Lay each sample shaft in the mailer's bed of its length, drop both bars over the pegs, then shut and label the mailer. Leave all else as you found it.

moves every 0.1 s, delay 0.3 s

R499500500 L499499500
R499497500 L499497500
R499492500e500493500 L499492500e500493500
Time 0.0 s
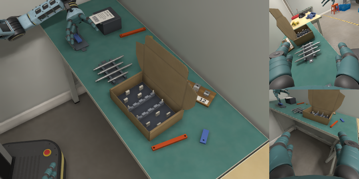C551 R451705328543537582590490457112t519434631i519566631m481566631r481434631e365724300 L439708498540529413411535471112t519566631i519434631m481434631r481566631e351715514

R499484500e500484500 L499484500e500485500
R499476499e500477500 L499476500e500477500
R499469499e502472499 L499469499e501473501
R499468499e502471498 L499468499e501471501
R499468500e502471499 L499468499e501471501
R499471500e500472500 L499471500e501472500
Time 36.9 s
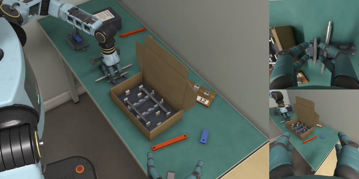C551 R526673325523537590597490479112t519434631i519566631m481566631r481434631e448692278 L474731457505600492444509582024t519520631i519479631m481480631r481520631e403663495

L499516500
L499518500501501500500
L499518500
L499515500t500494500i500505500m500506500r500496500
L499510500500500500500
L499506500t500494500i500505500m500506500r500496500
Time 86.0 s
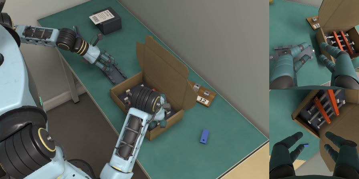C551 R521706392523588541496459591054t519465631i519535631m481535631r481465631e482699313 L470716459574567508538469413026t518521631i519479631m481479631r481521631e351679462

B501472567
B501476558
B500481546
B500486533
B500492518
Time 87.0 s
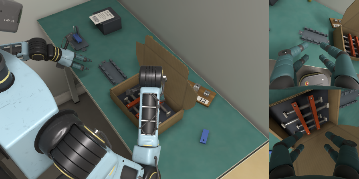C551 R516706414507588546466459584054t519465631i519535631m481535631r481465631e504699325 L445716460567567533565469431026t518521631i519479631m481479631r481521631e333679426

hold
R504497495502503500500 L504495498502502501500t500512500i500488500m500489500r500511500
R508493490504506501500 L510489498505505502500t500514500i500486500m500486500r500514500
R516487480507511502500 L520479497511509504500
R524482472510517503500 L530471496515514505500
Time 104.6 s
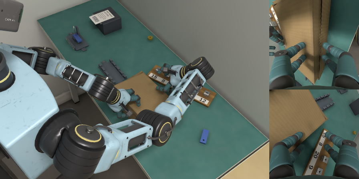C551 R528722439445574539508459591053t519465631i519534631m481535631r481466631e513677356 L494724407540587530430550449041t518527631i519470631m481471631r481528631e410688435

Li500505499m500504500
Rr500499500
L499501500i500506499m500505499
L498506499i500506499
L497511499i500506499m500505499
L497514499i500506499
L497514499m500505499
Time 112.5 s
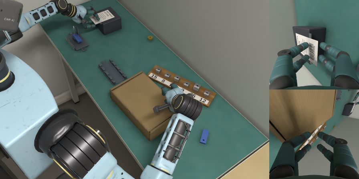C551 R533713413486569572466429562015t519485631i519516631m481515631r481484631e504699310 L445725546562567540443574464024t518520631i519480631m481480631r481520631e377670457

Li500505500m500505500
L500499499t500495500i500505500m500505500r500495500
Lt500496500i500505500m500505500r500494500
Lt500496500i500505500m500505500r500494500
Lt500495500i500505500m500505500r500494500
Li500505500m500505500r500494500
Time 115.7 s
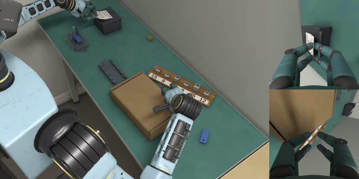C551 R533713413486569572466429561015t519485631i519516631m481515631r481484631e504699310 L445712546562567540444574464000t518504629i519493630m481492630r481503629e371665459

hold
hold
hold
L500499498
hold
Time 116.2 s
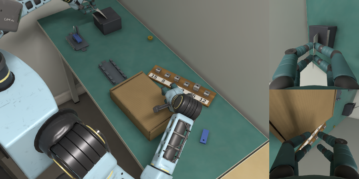C551 R533713413486569572466429562015t519485631i519516631m481515631r481484631e504699310 L445705546562567540443574464000t518505629i519493630m481492630r481503629e370662460

hold
hold
L500490499
L501480497
L507468485
L514461470
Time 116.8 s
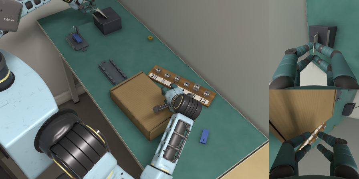C551 R533713413486569572466429562015t519485631i519516631m481515631r481484631e504699310 L446705546562567540443574464000t518505629i519493630m481492630r481503629e369662460

L521464454
L526472443500499500500m500520489r500487493
L529483436
L530491432e487496497
L531496431500499499500
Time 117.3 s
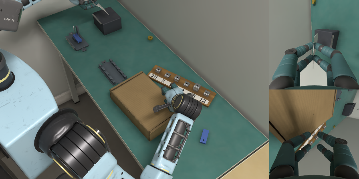C551 R533713413486569572466429562015t519485631i519516631m481515631r481484631e504699310 L450692537562567541443574464000t518505629i519493630m481492630r481503629e362658459

L531499430
L530501430
L530503430500499499500
L530504431
L530504431500499499500
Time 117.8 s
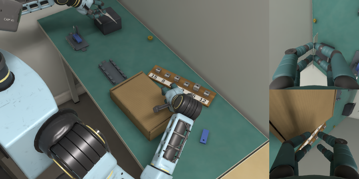C551 R533713413486569571466429562015t519485631i519516631m481515631r481484631e504699310 L463689510561567542444574463000t518505629i519493630m481492630r481503629e358658458

L529505431500499499500
L529505431500499499500e533519499
L529505431500499499500e538520497
L529505431500499499500e543521495
L529506431500499499500e548522491
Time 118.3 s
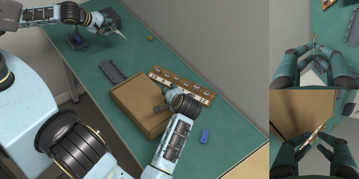C551 R533713413486569571466429562015t519485631i519516631m481515631r481484631e504699310 L476691481561566544446575462000t518505629i519493630m481492630r481503629e368666458

L528506432500499499500e551521488
L528506432501499499500
L528506432501498499500
L529506431
L528506431t500494498i500518490m500521488r500487494
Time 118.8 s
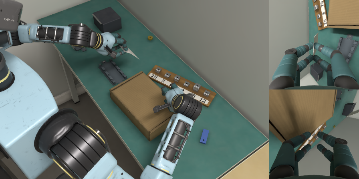C551 R533713413486569571466429562015t519485631i519516631m481515631r481484631e504699310 L488694453561565545447576461000t518505629i519493630m481492630r481503629e387674454

L527507433500499499500e553510467
L525508439500499499500
L518513455
L510516473
L503514488
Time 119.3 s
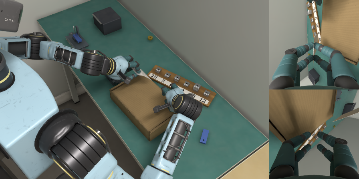C551 R533713413486569572466429562015t519485631i519516631m481515631r481484631e504698310 L501697426560564547449577461000t518505629i519493630m481493630r481504630e410681442

hold
hold
hold
hold
hold
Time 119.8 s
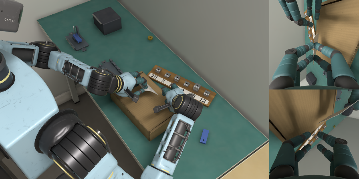C551 R533713413486568572466429562015t519485631i519516631m481515631r481484631e504698310 L505702416560564547449577461000t518505630i519493630m481493630r481504630e414683437

L498499501
L497500502
hold
hold
hold
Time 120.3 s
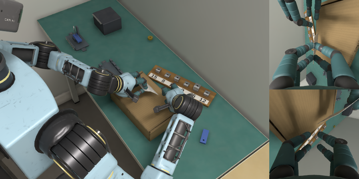C551 R533713413486568572466429561015t519485631i519516631m481515631r481484631e504698310 L505702417561564547449577461000t518505630i519493630m481493630r481504630e413683438

hold
L498507500
R498500501 L498514499
R494501506 L497523499
R489504513501500499500 L495528497
R481507523 L493531496e492508498
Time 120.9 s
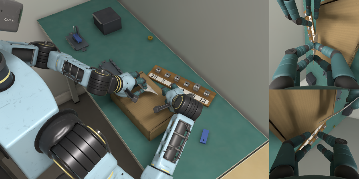C551 R533713413486568572466429561015t519485631i519516631m481515631r481484631e504698310 L505704417561564547449577461000t518505630i519493630m481493630r481504630e413683438

R475510531 L492531494
R474514531 L492528495
R478517527 L492524496
R484519518 L494515497
R490519511e490504509 Lt500496498i500514493m500516491r500490496
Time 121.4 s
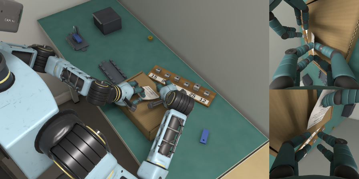C551 R526717422487568572465429561015t519485631i519516631m481515631r481484631e502700316 L503716415560564547449577461000t518505630i519493630m481493630r481504630e409687436

R494516505 Lt500499500i500505498m500506498r500497499
R497513502 L499500499t500501500i500499500m500499500r500501500
R498509500 Lt500503500i500497500m500497500r500503500
Rt500495502 Lt500505500i500495500m500495500r500505500
Rt500492503 Lt500519500i500483500m500482499r500521500
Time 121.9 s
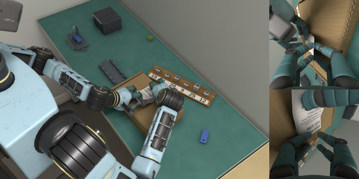C551 R522723427487568572465428561011t519489630i519516631m481515631r481484631e498702319 L501720414561564547449577461000t518506630i519493631m481492631r481504630e408688436

Rt500490503 Lt500523500i500483500m500484500r500526500
Rt500488504 Lt500522499i500487500r500526499
Rt500487504 Lt500515499r500519498
Rt500485505 Lr500513499
Rt500484505r500498501 Lt500499501i500506499m500506499r500496500
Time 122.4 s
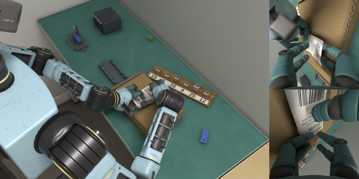C551 R522724426486568572466428561008t519491628i519516631m481515631r481486630e498702319 L502721415561564547449577461035t518528630i519477631m481476631r481526630e408688435

Rt500482505 Lt500490500i500514497m500514497r500482498
Rt500481505 Lt500484498i500521494m500521494r500474495
Rt500481505 Li500516494m500516494r500479495
Rt500480505r500501500 Lt500491498i500509497m500509497r500489498
Rt500479506r500501500 Lt500500502i500497503m500497503r500503503
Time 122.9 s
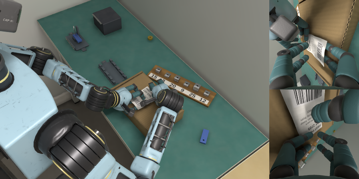C551 R522724427486568572466428561010t519490629i519516631m481515631r481484631e498702319 L501720414561564547450577461022t518524630i519486629m481485629r481520629e408688435

Rt500478506 Lt500503503i500493505m500493505r500507504
Rt500477505 L501500500t500502502i500495504m500495504r500506504
Lt500499500i500499501m500499501r500503502
Rt500477505 Lr500500501
Rt500476505 Lt500499500i500500501m500500501
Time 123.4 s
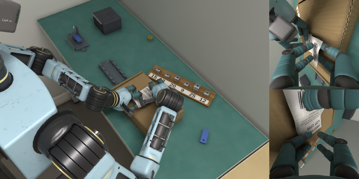C551 R522723427486568572466428561012t519488630i519516631m481515631r481485631e498702320 L501720414561564547449577461014t518519630i519489629m481488629r481515629e408688435

Rt500475505 Lt500501501i500499501m500499501
R500508500t500475504
Rt500474504
R501509500 L500500500t500499500
R503510501t500474504 L498500499
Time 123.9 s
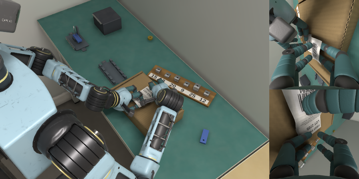C551 R522723427486568572466428561012t519487631i519516631m481515631r481485631e498702320 L501720414561564547449577461013t518518631i519488630m481488630r481515630e408688435

R504511502t500473504 L496500497t500502500i500498500m500498500r500502500
R505511503 L494500495t500504500i500496500m500496500r500505500
R506510504t499472504 L493500494t500511500i500485500m500486500r500512500
R506510505t498471504 L491500492t500509500i500485500m500486500r500515499
R505510504t498470504 L491500493m500488500r500510500
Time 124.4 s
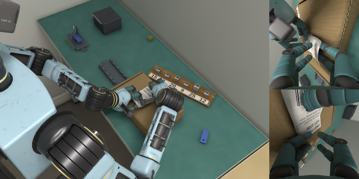C551 R522723427486568572466428561012t520488630i519516631m481515631r481485631e499702320 L500720413561564547450577461016t518519631i519487630m481486630r481517631e408688435

L492501495i500493500r500505500
Rt498470504 L493500495t500501500
L492500495
L493500495
Rt499469503 L494500495
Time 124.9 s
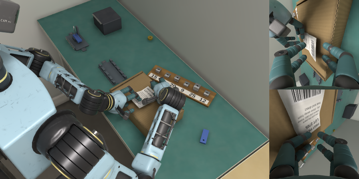C551 R523723428486568572467428561013t518487630i519516631m481515631r481485631e499701321 L496720410561564547449577461040t518528631i519472630m481472631r481529631e406690435

Rt500468503 L496500497
hold
L500501500
Rt500468504
hold
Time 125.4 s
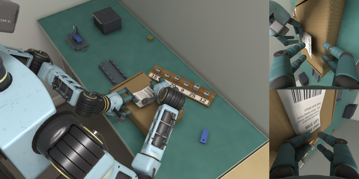C551 R523723428486568572466428561014t518486630i519516631m481515631r481485631e499701322 L493719408561564547449577461041t518529631i519472630m481472631r481529631e405690434

hold
Rt500467504
hold
L503501501
R502512500
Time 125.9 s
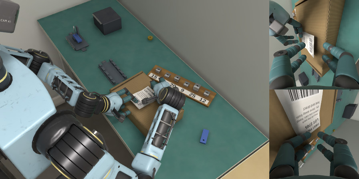C551 R523723428486568572466428561014t518486630i519516631m481515631r481485631e499701322 L493720408561564547449577461041t518529631i519472630m481472631r481529631e405691434

hold
hold
R500507498 L494499501e497498505
R497502497 L485497500
R491501495t501467503 L470492500
R485503493t501469502 L458484499t500507500i500493500m500493500r500506500
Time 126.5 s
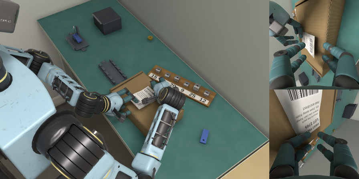C551 R523723428486568572467428561015t518485631i519516631m481515631r481485631e499701322 L494720408561564547450577461041t518529631i519472630m481472631r481529631e405690435

R478505491t501472502 L455470503t500509500i500490500m500490500r500509500
R474507491t501475502 L460457509e481490519
R472508490t502478502 L471449516e489485520
R472509488t502480502 L479447519e496484518
R473509486t503481502 L486456516e499487513
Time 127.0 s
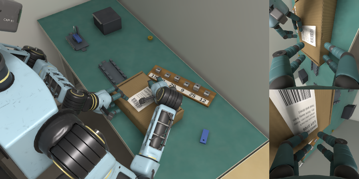C551 R519721427487567573466428561022t517477633i519516631m481515631r481485631e497703318 L480713408561564547449577461054t518535631i519465631m481466631r481535631e396689440

R473509484t503483502 L490467512e501491508
R474508482t503484502 L494481506e502495504
R475507482t503485502 L497491503
R477507483t503485502
R480506485t502486501
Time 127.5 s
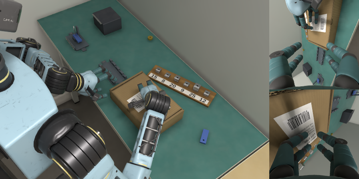C551 R509721422487567573466428561021t518478633i519516631m481515631r481485631e492704311 L473695414561564547449577461059t518537631i519462630m481462630r481538631e395684446

R485506489t502487501
Rt501488501
Rt501489502
Rt501489502
Rt501490502
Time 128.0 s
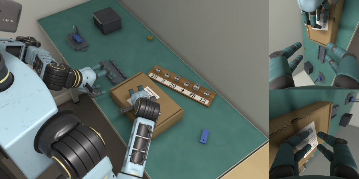C551 R502722416487568573466428561020t519480632i519516631m481515631r481485631e488704305 L472694415561564547449577461059t518537631i519462630m481462630r481538631e395684446

Rt501491502
Rt500492502
Rt500492502
Rt500493502 L497499499
hold
Rt500494502
hold
Rt501494502
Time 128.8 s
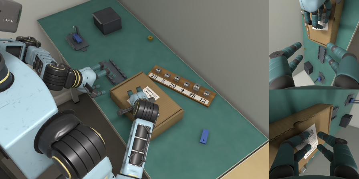C551 R501722415487568572466428561018t519482632i519516631m481515631r481485631e488704305 L472693415561564547449577461059t518537631i519462630m481462630r481538631e395684446

Rt501495501
hold
R499501500t500495501
R499494500t500495501
R499485499t500488501i500507500m500508501r500492500
R501471493t500475499i500519500m500519501r500480500e505499502
R503461484t500480498i500521499m500522500r500478499e508497497
R506459469t500490498i500517499r500483499e508494485
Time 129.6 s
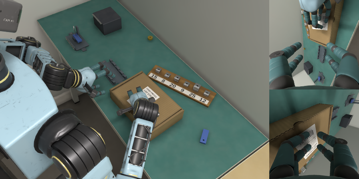C551 R501721416487568572466429561023t519478632i519517631m481516631r481484631e488704305 L472694415561564547449577461059t518537631i519462630m481462630r481538631e395684446

R509461457t500500499e507490473
R511465450i500504500e504488466
R510468450r500499500e502487466
R508475459e500489473
R505482471
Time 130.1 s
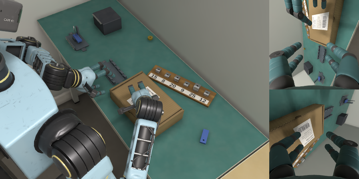C551 R504705403487568572466429561060t519461631i519538631m481538631r481462631e491702298 L472693415561564547449577461059t518537631i519462630m481462630r481538631e395684446

R502490484
hold
hold
hold
hold
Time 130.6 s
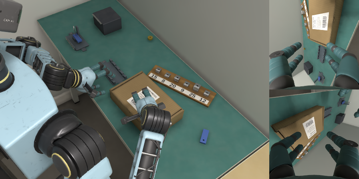C551 R507698392487568572465429561061t519462631i519538631m481538631r481462631e491699290 L472693415561564547449577461059t518537631i519462630m481462630r481538631e395684446

hold
hold
hold
hold
hold
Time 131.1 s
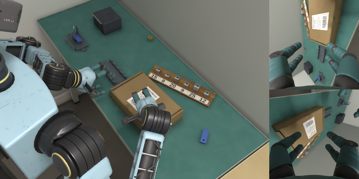C551 R507698392487568572465429561061t519462631i519538631m481538631r481462631e491699290 L472693415561564547449577461059t518537631i519462630m481462630r481538631e395684446

hold
hold
hold
hold
hold
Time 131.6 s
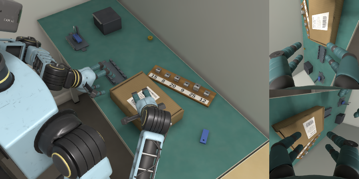C551 R507698392487568572465429561061t519462631i519538631m481538631r481462631e491699290 L472694415561564547449577461059t518537631i519462630m481462630r481538631e395684446

done
